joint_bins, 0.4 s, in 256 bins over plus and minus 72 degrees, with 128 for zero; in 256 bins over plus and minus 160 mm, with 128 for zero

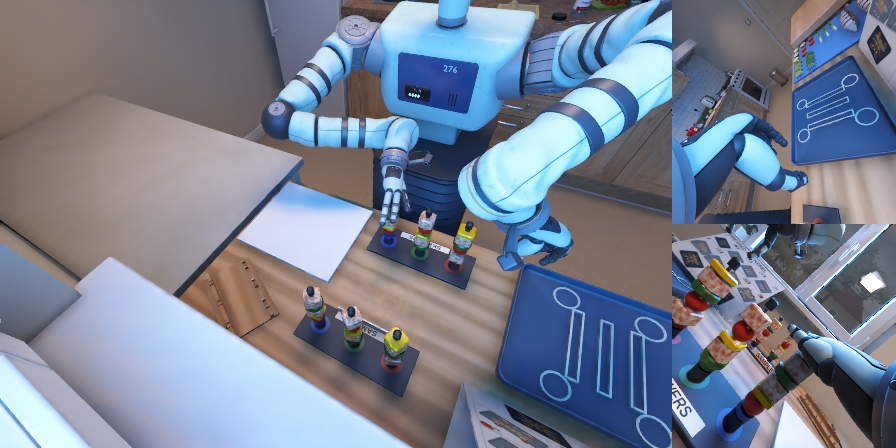R joints 81 30 -86 130 45 -124 142, 422 37 97, 50 14 -85, 82 22 52, 25, tips 47 87 63, 23 121 80, 3 128 87. L joints 129 54 -129 85 -104 125 -67, 495 295 201, -4 -2 -100, 55 -84 0, 27, tips 13 -12 105, 13 -67 105, 5 -37 62. Torso joints 229. Base. Camera 857 199 634, -52 -38 -77, -51 86 -8

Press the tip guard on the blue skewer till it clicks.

129 128 124 126 125 132 129 79 128 128 128 128 128 128 128 130 125 128 127 128 127 128 128 127 87 128 128 128 128 128 128 128 128 128 128 128 128 128
